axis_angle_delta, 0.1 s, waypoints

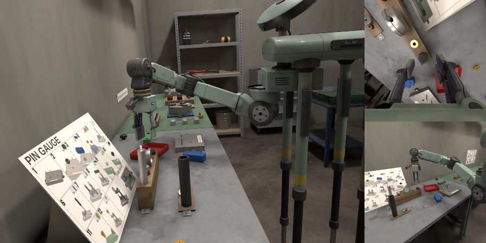R 676 238 153, -1 0 -100, 94 -35 -1, 50. Base. Camera 371 1189 446, 17 -95 -25, -99 -16 -7

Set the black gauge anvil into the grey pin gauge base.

position: 0.2 0.0 -1.1; rotation: -0.34 -0.93 0.14 0.4
base: 0.0 0.0 0.0
